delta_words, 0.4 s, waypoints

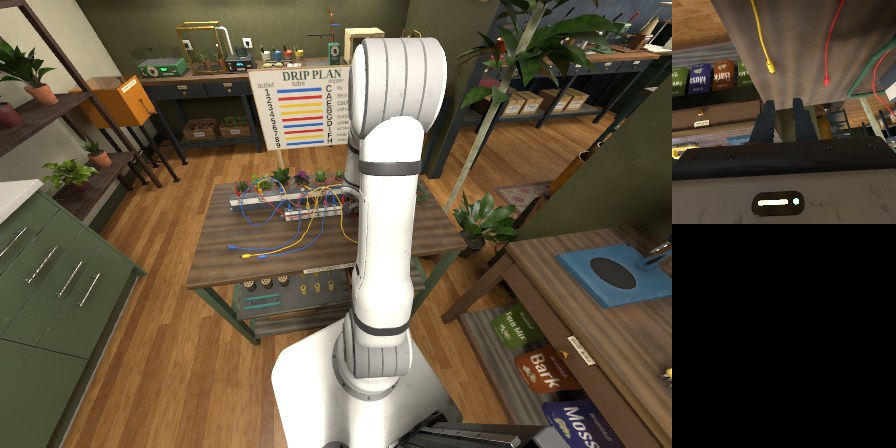R 188 578 530, 60 79 14, -15 -6 99, 20. Base. Head -26 49. Camera 719, 0 75 66, 100 0 0

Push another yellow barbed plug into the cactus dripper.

R right 26 down 81 near 15 tipnear 1 ccw 4 tipright 13 B500500500
